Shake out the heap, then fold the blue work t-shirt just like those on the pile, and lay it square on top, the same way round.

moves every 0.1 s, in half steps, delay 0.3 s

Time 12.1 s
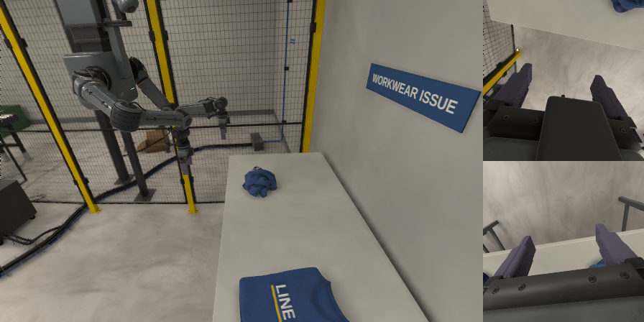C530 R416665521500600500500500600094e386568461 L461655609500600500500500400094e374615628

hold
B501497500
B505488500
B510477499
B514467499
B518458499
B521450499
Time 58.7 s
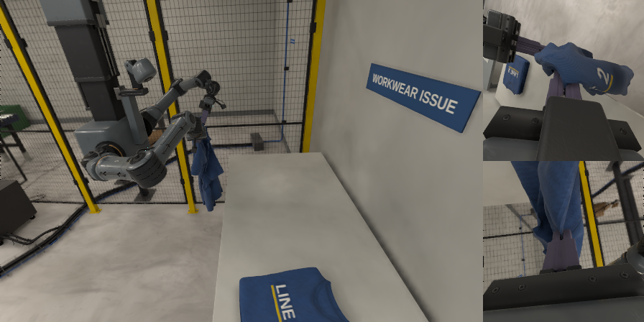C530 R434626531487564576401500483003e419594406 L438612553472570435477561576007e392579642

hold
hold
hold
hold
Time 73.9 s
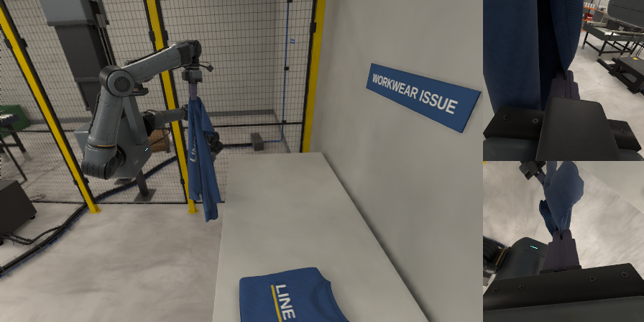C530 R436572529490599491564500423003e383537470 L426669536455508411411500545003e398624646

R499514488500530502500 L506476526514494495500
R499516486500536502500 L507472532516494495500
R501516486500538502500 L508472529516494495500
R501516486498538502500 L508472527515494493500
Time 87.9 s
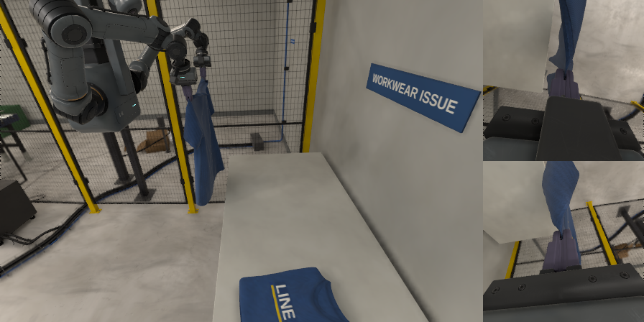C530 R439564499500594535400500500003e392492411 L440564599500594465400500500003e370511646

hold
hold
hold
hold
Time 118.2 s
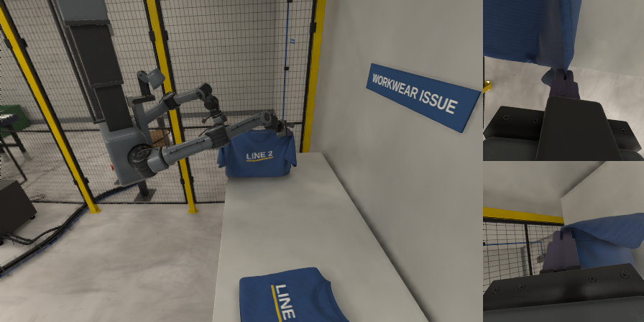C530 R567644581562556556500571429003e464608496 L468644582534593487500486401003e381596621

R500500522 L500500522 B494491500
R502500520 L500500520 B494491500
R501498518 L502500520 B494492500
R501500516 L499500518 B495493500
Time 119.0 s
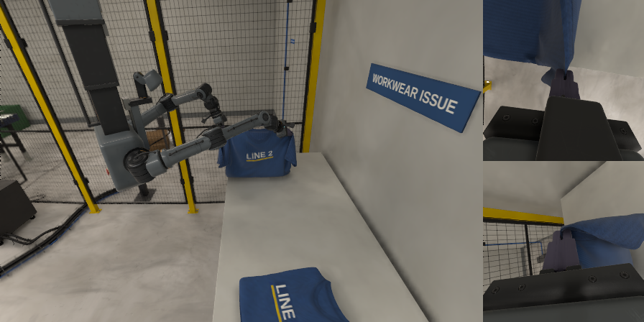C530 R567645581561556556500571429003e460612502 L467645581534593487500486401003e378597615

R501500510 L499500508 B497496500
R501498510 L499500508 B498497500
R501498508 L501500508 B498498500
R500500504 B498498500
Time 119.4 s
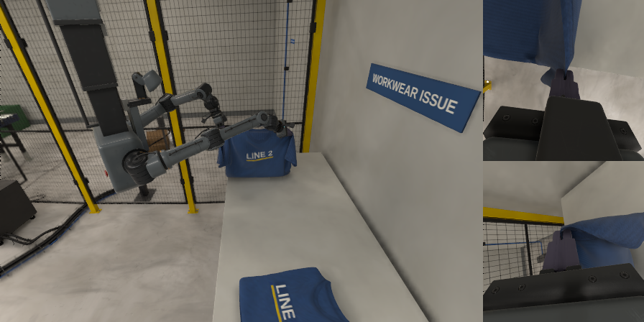C530 R566644581561556556500571429003e456615506 L467644581534593487500486401003e378597614

R500502502 L500500502
hold
L500498502
hold
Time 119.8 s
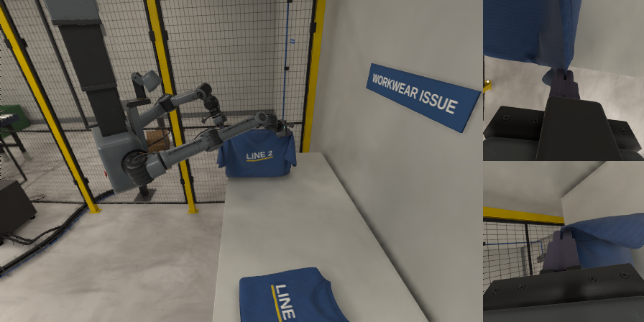C530 R566644581562556556500571429003e455617507 L467645581534593487501486401003e377597613

hold
hold
hold
hold
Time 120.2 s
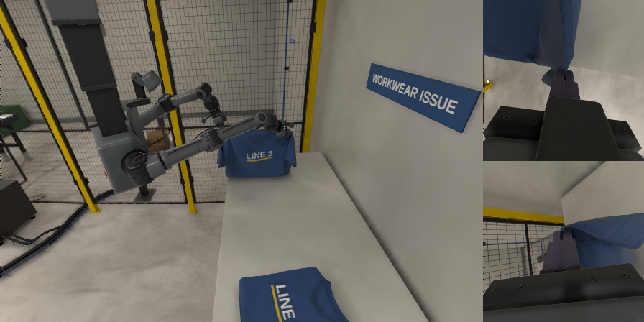C530 R566644581562556556500571429003e455617507 L467644582534593487500486401003e377597613

hold
L500500500
hold
hold
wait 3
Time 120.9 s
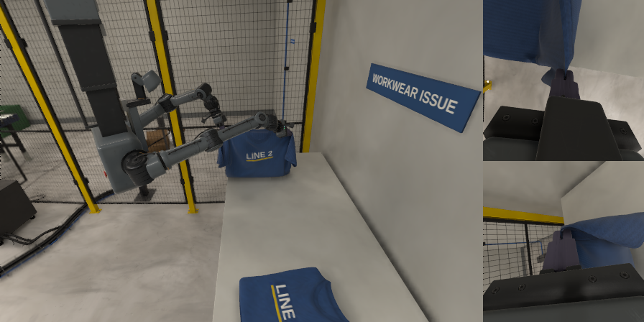C530 R566644581562556556500571429003e455617507 L467644582534593487500486401003e377597613

hold
R501512490 L499508490
R500522478e523490456 L500518478e500500500
R500522472e531492437 L500522472e500496498
R498518474e531494433 L500522474e500496498
R498522472 L500526472e502496496
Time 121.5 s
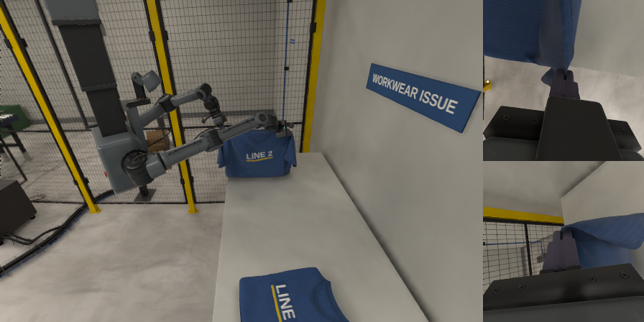C530 R566646580562555556500571429003e458616502 L467646580534593487500486401003e377598613

R499536460 L499538458e503496492
R500548446 L500548446e507494485
R499552440 L499552442e511494481
R501552442 L499552442e514502481
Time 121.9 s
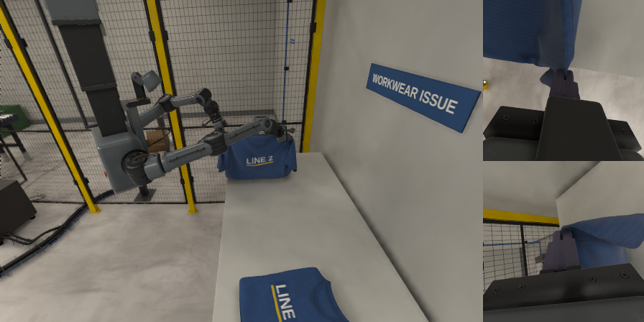C530 R566652573562556555500571429003e465616485 L467652574534593487501486401003e378597611

R501552444 L499550444
R499552444 L499550444
R499552442 L499552442
R501552442 L499552442
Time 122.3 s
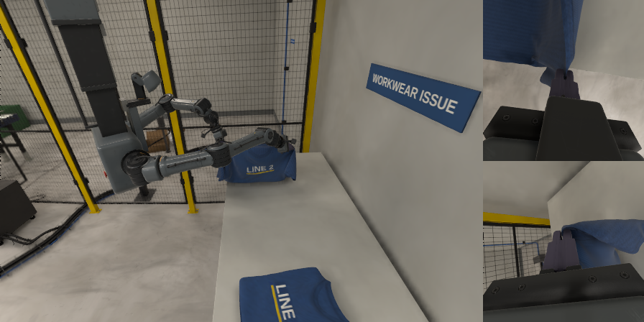C530 R566663560562556556500571429003e469621469 L468663561534593487501486401003e381597607

R501552442 L499552444
R499550444 L499550444
R499552442 L499550444
R501552442e497516460 L499552442
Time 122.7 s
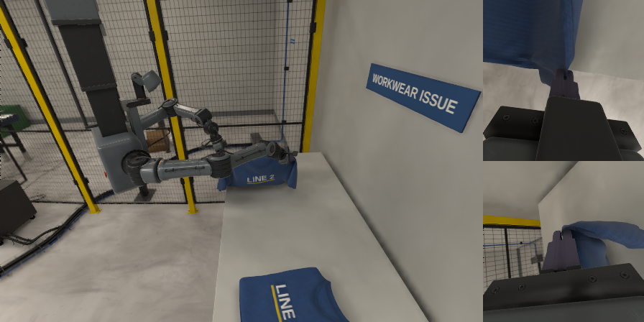C530 R567675547562556556500571429003e469626456 L468675548534593487501486401003e387604601

R501550442 L499550442
R501550442 L499550442
R501552442 L501550444
R499552444 L499552444500502500500
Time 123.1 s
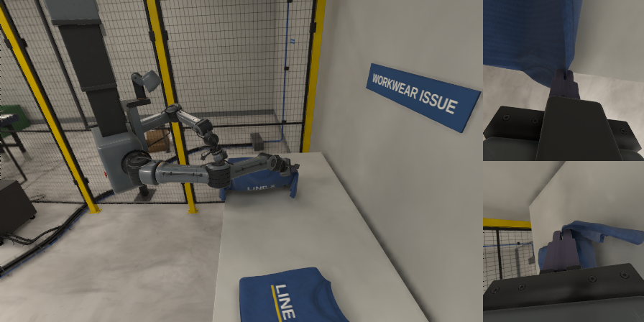C530 R567686535561556556500571429003e468631446 L468687535534593487501486401003e393611593

R499552442 L499550442
R501552442 L499550442e515548459
R501550442 L499552442e513564459
R500546448500502500500e495510484 L500546448e509560459
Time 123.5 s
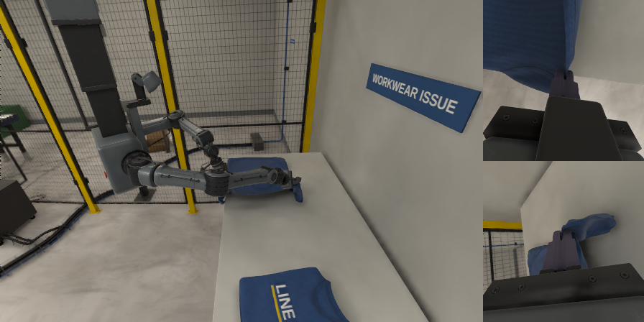C530 R567698522561556556500571429003e466636439 L468698522534593487500486401003e397618583

R499538460e495518486 L499534460
R502524472e493514489 L500524472
R500522476 L502520474500500498500e500524480
R500520476 L502520476e493580487
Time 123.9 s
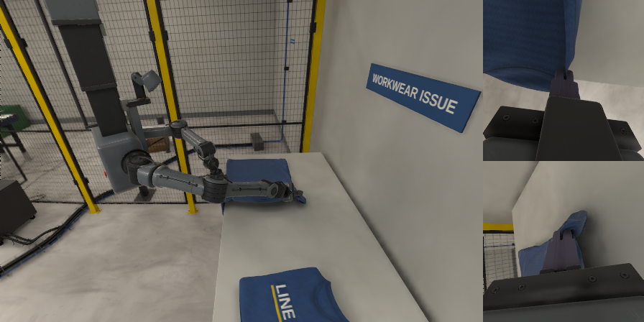C530 R567709510562556555499571429003e464639435 L468709510533593487500486401003e399630574

R501516482 L497518486e491586491
R501506492 L496512500500500502500e494542496
hold
hold
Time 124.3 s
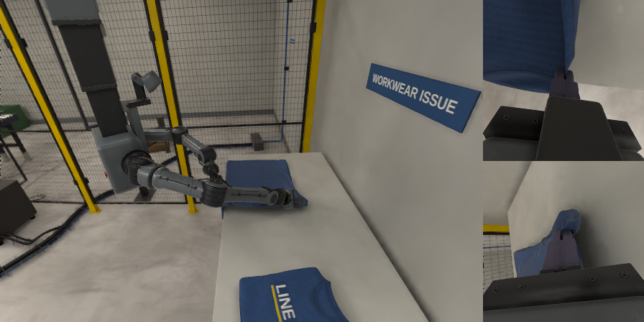C530 R567714504562556555499571429003e463641433 L468714504534593487500486401003e399643571

hold
hold
hold
hold
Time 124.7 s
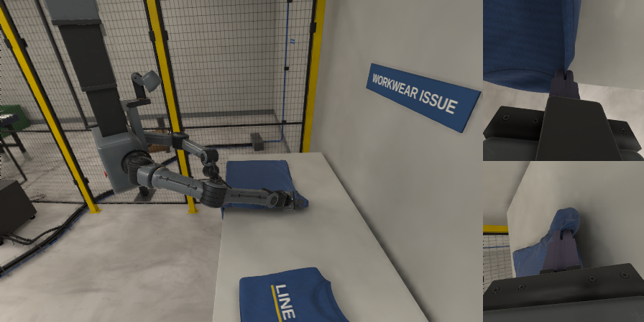C530 R567714504562556555499571429003e463641433 L468714505534593487499486401003e398644570

hold
R500500500
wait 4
B500499500
B496492500
B489480501
B484471501
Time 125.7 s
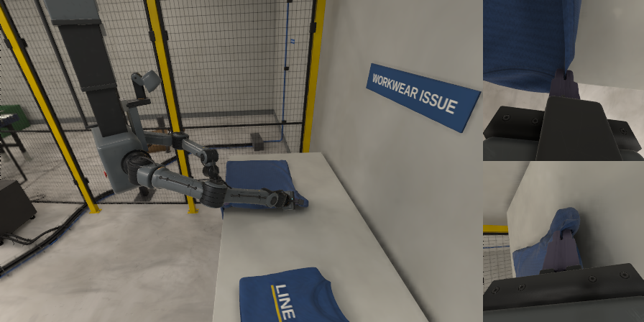C530 R567714504562556555499571429003e464641433 L468714505534593487499486401003e399644570

B484471500
B490482500
hold
hold
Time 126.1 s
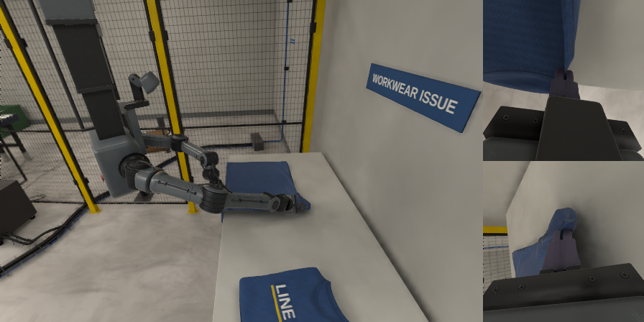C530 R568714491562556555499570429003e465641421 L469714492534593486499486401003e400644558

hold
hold
hold
hold
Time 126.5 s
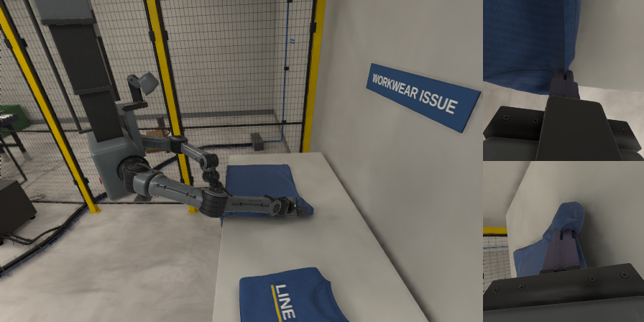C530 R568714492562556556499571429003e465641420 L469714493534593487500486401003e400644557

hold
hold
hold
hold
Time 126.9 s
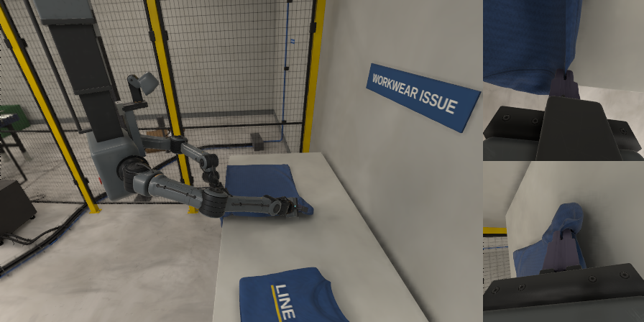C530 R568714491562556555499571429003e465641420 L469714492534593487500486401003e400644557

hold
R500514494494498502500 L500514494496500500500
R499528488488496505500 L499528488492500501500
R499532488486496505500 L501534486490500499500
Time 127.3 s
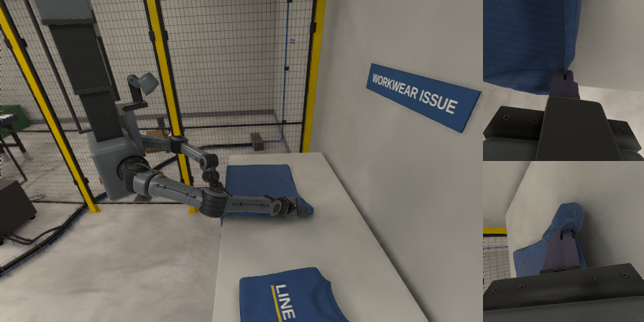C530 R568714491562556555499571429003e465641420 L469714491534593487500486401003e400644557

R501534486486496505500 L501534484490500499500
R501532486486494505500 L499532486492500501500
R501530488486496505500 L499530486492500501500
R501518492492498505500 L499518492
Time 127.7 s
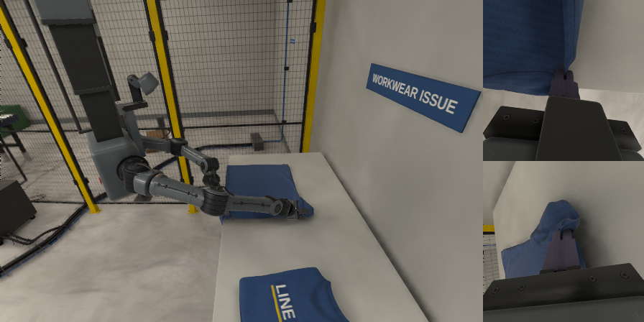C530 R568721488558563552499564423003e466642424 L469721488534592481500480402003e398649557

L500506498
hold
R500500500
hold
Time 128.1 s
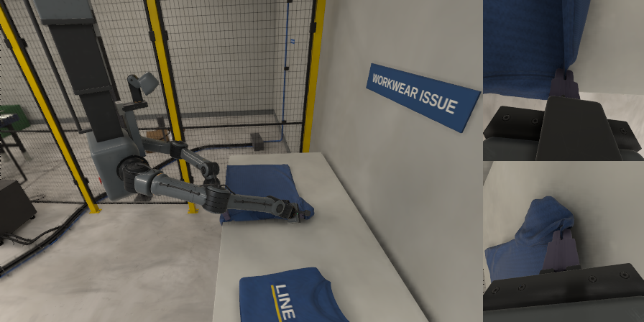C530 R569725486555568549499559419003e467643427 L469726487534591477500476403003e398652557

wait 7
R500502500500500498513 L500500500500500500513
hold
hold
hold
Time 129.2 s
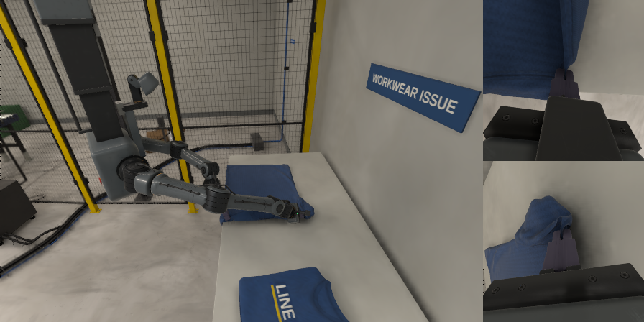C530 R569725486555568549499559419003e467643427 L469725486534591478500476403003e398652557

hold
hold
hold
hold
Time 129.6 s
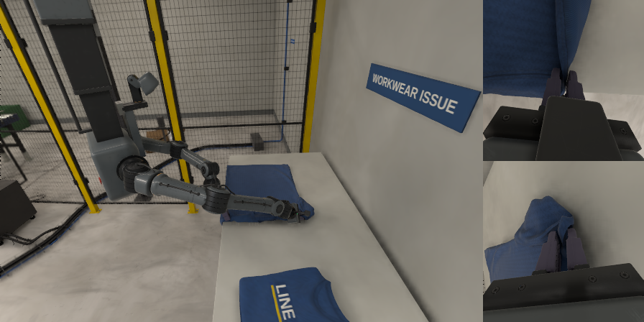C530 R569725486555567549500559419016e467643427 L469725486534591478500476403016e398652557

hold
R499500486 L499500486492500499500
R498500470 L500502472484500499500
R495500462 L499502466482500501500
R495500466 L499502464482500501500
R497500468 L499500466482500499500
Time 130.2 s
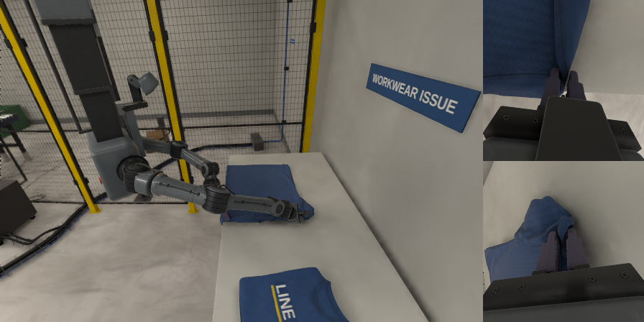C530 R568725484555567549500559419016e466643425 L469725485534590474499472404016e397654558

R497500468 L499500466480500500500
R497500466 L499500466480500500500
R495496468 L499498468484500499500
R490472477 L500476480490500501500e502494502
